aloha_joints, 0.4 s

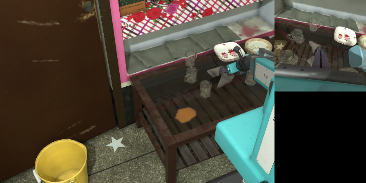R joints 26 59 86 47 -27 114, 704 -222 532, 69 3 -72, 5 -100 0, 4. Torso joints 513. Camera -410 655 1707, 69 -22 -69, -37 -93 -7
[0.459, 1.038, 0.086, 0.827, -0.476, 1.994, 0.03, 0.513]

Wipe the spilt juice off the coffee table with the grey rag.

[0.459, 1.095, 0.067, 0.757, -0.537, 2.049, 0.00, 0.513]
